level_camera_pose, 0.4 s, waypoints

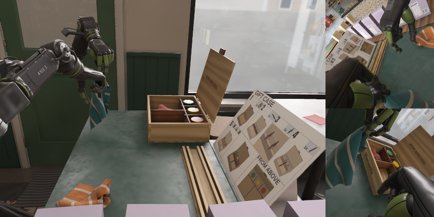R -232 304 809, 9 98 15, 55 -18 82, 24, tips 15 20 124, 15 74 125, 6 43 74, -10 40 66, -21 39 59. L -241 258 976, 11 99 -10, -64 15 76, 0, tips 11 -43 125, 24 -47 124, 6 -52 126, -10 -43 56, -22 -42 51. Base. Camera 1347, 1 38 92, 100 -4 0
R442576452509598515555482582024t500500500i500500500m500500500r500500500l500500500 L440565494511599490436515576000t500500500i500500500m500500500r500500500l500500500 B500500500

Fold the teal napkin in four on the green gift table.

R442578452509598515557483581024l500499500 L440563494508599489454513588000t507470486i495512495m499516491
